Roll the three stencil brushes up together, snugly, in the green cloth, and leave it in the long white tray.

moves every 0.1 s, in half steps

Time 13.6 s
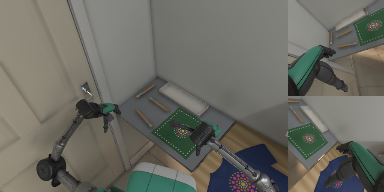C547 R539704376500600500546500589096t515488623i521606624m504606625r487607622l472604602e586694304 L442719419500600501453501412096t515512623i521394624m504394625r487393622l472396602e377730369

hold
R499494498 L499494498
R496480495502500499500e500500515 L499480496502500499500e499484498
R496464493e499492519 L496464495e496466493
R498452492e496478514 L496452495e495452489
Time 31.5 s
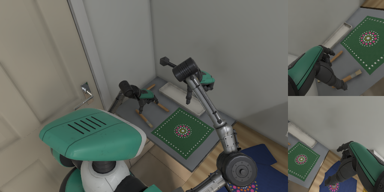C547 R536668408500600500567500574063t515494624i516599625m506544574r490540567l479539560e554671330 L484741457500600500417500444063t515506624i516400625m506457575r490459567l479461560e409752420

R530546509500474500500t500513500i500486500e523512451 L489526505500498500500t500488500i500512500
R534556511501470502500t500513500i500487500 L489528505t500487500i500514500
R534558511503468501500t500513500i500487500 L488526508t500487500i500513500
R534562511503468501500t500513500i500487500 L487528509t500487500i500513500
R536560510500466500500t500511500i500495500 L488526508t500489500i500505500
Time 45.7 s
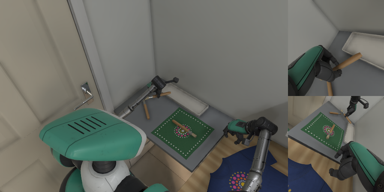C547 R581746404498600502434497575021t515522625i515572625m506544574r490540566l479539559e559710316 L498758494500600500521500402005t515469624i516442625m507456564r490459557l478460552e434740429

L548500439500536500500
L548500439498536501500
L548500439497536499500r499499499l500499499
L548500439499536498500
L546500440500536500500e500506493
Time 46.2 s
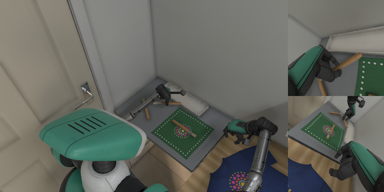C547 R581746404498600502434497575021t515522625i515572625m506544574r490540566l479539559e559710316 L511758478500600500487500401005t515469624i516442625m507455563r490457556l478459551e435744425

L546500440500538500500
L549498441499538498500
L548500439497536499500
L548498439498536501500
L548498439500536500500
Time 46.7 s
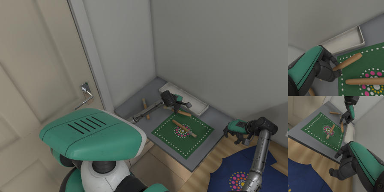C547 R581746404498600502434497575021t515522625i515572625m506544574r490540566l479539559e559710316 L525758461499600500454500411005t515469624i516442625m507455563r489457556l478459551e437745422

L548500439499536498500e509494503
L545506441499534498500e503488512
L541514446500532500500e505494504
L530530458500526500500
L516548470499516498500
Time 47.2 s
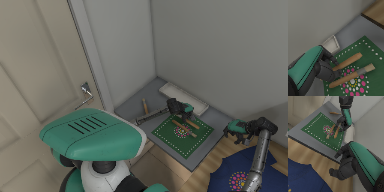C547 R581746404498600502434497575021t515522625i515572625m506544574r490540566l479539559e559710316 L536763447500600500431500428005t515469624i516442625m507455563r489457556l478459551e439744422

L503550483499506498500
L497542492
L496524498
hold
hold
